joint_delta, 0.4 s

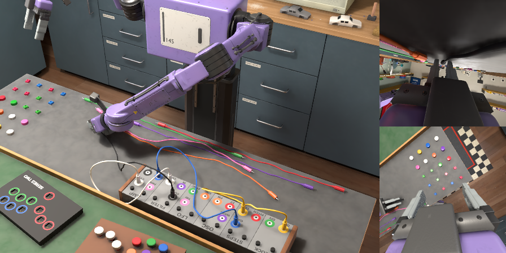R joints 66 117 137 128 66 102 -170, 354 -478 253, 39 -19 -90, -43 -90 0, 94. L joints 98 -1 50 69 22 -48 90, 455 -174 18, -28 -77 -57, 94 -34 0, 20. Torso joints 727. Base. Camera 1394 691 972, -70 -37 -62, -46 89 0

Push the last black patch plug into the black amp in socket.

R500500499499500500500500 L498499500500499503497480 B500500500
